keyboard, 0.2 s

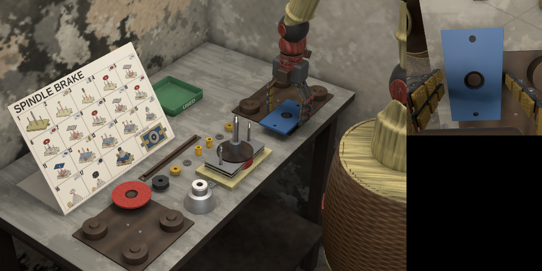R 237 1028 1539, 0 100 0, -80 1 60, 102. Base. Camera 1072, 0 58 81, 100 1 0

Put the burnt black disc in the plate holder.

> a2 r10 s2 z9
